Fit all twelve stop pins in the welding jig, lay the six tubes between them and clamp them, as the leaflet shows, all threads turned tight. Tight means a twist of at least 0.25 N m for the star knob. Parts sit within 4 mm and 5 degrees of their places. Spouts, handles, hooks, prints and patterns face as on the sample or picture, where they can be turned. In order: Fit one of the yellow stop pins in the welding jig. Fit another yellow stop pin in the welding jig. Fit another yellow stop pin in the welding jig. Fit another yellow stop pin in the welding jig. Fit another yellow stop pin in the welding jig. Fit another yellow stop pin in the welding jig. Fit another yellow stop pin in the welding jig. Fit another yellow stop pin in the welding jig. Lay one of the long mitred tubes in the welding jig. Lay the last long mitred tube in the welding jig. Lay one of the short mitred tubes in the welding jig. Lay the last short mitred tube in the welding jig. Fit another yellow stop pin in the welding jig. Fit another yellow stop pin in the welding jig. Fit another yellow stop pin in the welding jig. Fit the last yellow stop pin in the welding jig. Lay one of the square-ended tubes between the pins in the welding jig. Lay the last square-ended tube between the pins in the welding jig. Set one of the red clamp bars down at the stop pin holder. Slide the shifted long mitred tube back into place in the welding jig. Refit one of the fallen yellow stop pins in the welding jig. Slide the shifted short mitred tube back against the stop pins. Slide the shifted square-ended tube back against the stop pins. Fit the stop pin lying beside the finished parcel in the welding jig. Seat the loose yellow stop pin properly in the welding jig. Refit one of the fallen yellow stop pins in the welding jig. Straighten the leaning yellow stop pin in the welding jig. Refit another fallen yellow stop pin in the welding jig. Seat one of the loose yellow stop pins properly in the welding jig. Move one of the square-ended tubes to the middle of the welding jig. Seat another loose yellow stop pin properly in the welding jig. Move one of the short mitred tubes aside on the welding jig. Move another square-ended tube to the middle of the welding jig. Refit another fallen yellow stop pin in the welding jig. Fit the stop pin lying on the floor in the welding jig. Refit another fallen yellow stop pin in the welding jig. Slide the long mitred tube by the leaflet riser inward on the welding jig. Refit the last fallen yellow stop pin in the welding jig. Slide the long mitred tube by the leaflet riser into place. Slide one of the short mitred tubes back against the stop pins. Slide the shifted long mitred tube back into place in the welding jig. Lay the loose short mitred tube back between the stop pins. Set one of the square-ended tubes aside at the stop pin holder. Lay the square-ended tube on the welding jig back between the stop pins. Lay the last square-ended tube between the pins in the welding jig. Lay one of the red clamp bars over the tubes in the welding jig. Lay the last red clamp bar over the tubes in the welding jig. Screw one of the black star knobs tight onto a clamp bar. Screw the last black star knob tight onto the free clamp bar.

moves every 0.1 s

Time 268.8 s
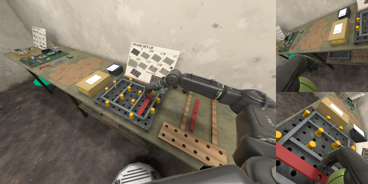C545 R520617353498600498414500550019t515531624i523565625m506565625r490543556l478541551e606569302 L382554281500600499517499401096t515512623i521394624m504394625r487393622l472396602e373544193 E490545

R502497498
hold
R502501498t503513494i499491498m500494498
Rt503512495
Rt499484507i502504503m500505505r500497510l501498509
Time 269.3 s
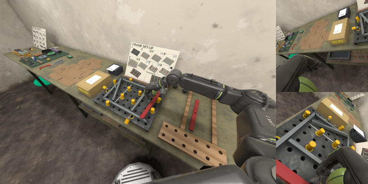C545 R520617353498600498414500550000t516549618i522556623m506555621r490543556l478541551e606569302 L382554281500600499517499401096t515512623i521394624m504394625r487393622l472396602e373544194 E490545

Rt500492504i501503501m500504503l501498508
Rt499486505i501503502m500505504
Rr500500502l500500502
Rm500501501r500500501
hold
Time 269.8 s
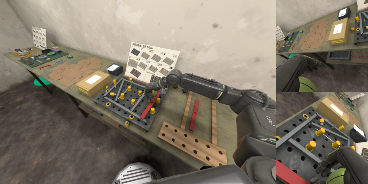C545 R520617353498600498414500550010t515535624i523560626m506560626r490540565l479539559e606569302 L382554281500600499517499401096t515512623i521394624m504394625r487393622l472396602e373544193 E490545

hold
hold
hold
hold
hold
